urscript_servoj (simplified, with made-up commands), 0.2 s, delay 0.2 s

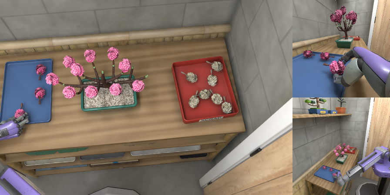R joints -33 69 152 -64 -95 162, 642 138 778, 60 -42 -68, -32 -91 28, 43, tips 16 19 122, 23 79 124, 6 76 123, -8 30 74, -16 31 64. Torso joints 601. Base. Camera 9 -212 2053, 36 -15 -92, -39 -92 0
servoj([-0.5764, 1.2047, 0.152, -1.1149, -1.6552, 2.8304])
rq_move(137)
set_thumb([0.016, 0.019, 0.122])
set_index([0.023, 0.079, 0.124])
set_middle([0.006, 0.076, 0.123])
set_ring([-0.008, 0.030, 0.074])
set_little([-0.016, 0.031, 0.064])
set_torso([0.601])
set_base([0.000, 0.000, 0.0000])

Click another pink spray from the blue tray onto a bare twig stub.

servoj([-0.5818, 1.2416, 0.143, -1.1165, -1.6762, 2.7997])
rq_move(180)
set_thumb([0.015, 0.034, 0.119])
set_index([0.023, 0.077, 0.124])
set_middle([0.006, 0.059, 0.119])
set_ring([-0.008, 0.028, 0.068])
set_little([-0.016, 0.030, 0.059])
